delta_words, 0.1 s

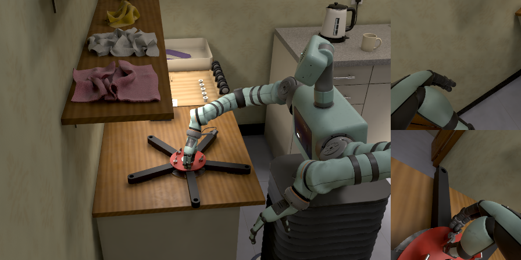R -21 1061 1406, 0 100 1, -48 1 -88, 24, tips 8 21 105, 20 56 105, 7 59 106. L 193 811 777, 0 100 0, 96 0 29, 81, tips 13 10 103, 18 -89 104, 3 -90 105. Base. Camera 1123, 0 54 84, 100 0 0

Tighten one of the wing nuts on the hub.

R left 3 near 1 cw 19 close 17t505511497i499497499m498494498 L left 1t500500500i500500500m500500500 B500500500
